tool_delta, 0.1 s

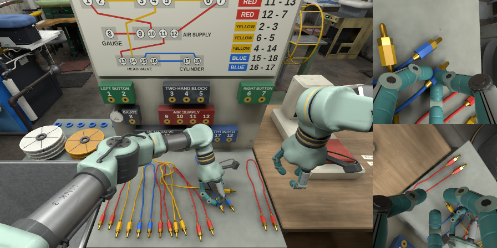R 290 434 291, 12 99 5, -93 13 -34, 27, tips 0 -21 146, 19 11 147, -18 11 146. L 111 625 314, 27 81 -52, 37 -59 -72, 9, tips 0 9 144, 13 -5 146, -13 -5 146. Base. Head 0 40. Camera 1531, 0 65 76, 100 0 0

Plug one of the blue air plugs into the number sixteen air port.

R500500500500500500501t500500501i500500500m500500500 L501507490500500500491t500493496i478508487m522508487 B500500500
